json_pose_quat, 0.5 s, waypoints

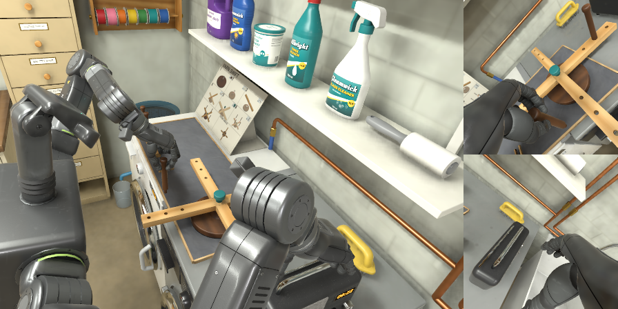R 438 -401 333, 0 0 -100, 100 0 0, 96, tips 15 -12 123, 21 106 124, 4 106 125, -13 107 122, -28 104 102. L 348 114 201, -1 2 -100, -98 20 1, 8, tips 16 -38 124, 22 -62 123, 4 -60 121, -10 -40 66, -21 -39 60. Base. Camera 167 -611 762, 41 72 -57, 89 -44 8
{"right": {"position": [0.438, -0.401, 0.333], "rotation": [0.001, -0.707, -0.707, 0.001], "gripper": 0.096, "thumb": [0.015, -0.012, 0.123], "index": [0.021, 0.106, 0.124], "middle": [0.004, 0.106, 0.125], "ring": [-0.013, 0.107, 0.122], "little": [-0.028, 0.104, 0.102]}, "left": {"position": [0.348, 0.114, 0.201], "rotation": [0.003, -0.633, 0.774, 0.008], "gripper": 0.008, "thumb": [0.016, -0.038, 0.124], "index": [0.022, -0.062, 0.123], "middle": [0.004, -0.060, 0.121], "ring": [-0.010, -0.040, 0.066], "little": [-0.021, -0.039, 0.060]}, "base": [0.000, 0.000, 0.000]}

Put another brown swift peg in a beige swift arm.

{"left": {"position": [0.337, 0.037, 0.204], "rotation": [-0.001, -0.605, 0.796, 0.005], "gripper": 0.000, "thumb": [0.016, -0.047, 0.121], "index": [0.022, -0.058, 0.122], "middle": [0.004, -0.055, 0.119], "ring": [-0.010, -0.040, 0.065]}}
